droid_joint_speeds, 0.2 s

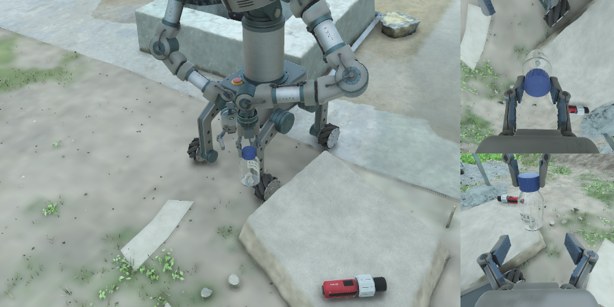R joints 55 14 -111 85 -69 -44 109, 334 151 314, 55 78 -31, 82 -57 1, 96. L joints 47 56 -57 122 45 -82 -77, 389 255 376, -1 0 -100, -72 69 0, 46. Torso joints 41. Base. Camera 1340 1121 1421, -55 -55 -63, -68 73 -5

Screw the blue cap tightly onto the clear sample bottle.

[0.08, 0.13, -0.18, 0.22, 0.04, -0.18, -0.02, 0.00, -0.41, 0.61, 0.14, 0.03, 0.09, 0.62, 0.13, 0.62, -0.002, 0.000, 0.000, 0.00]
